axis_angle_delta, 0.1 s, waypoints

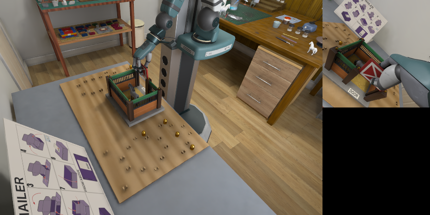R 99 -418 149, 1 -7 -100, 4 -100 7, 0, tips 15 39 123, 24 54 126, 5 54 125. Base. Camera 748 -786 653, -56 43 -70, 56 83 6

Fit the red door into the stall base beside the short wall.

position: 0.0 0.0 0.0; rotation: -0.30 0.64 -0.71 0.1; gripper: 0.0; thumb: 0.3 1.8 -0.8; index: -0.2 -1.0 -0.4; middle: 0.0 -0.9 -0.5
base: 0.0 0.0 0.0
